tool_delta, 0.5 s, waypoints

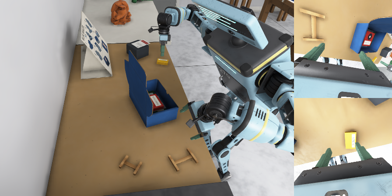R 124 746 1315, 0 99 -17, 4 17 99, 75. L 195 696 640, -31 86 40, -33 -49 81, 110. Base. Camera 841, 2 66 75, 100 -3 0

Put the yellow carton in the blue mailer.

R489519520481501519500 L509497499495500500500 B500500500
